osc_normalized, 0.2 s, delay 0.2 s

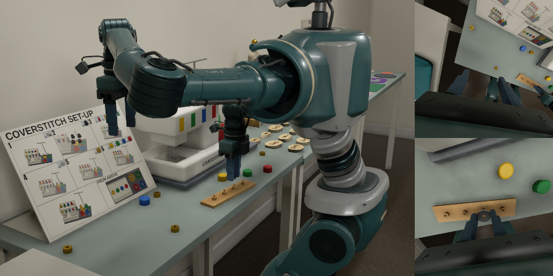R 290 -59 57, 1 0 -100, 0 -100 0, 29. L 356 357 304, -1 -1 -100, 16 -99 1, 64. Base. Camera -363 1148 599, 50 -81 -30, -85 -53 0

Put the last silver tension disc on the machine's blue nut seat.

[0.150, -0.059, 0.228, 0.000, 0.000, 0.000, 0.62, 0.000, 0.000, 0.000, 0.000, 0.000, 0.000, -0.16, 0.000, 0.000, 0.000]
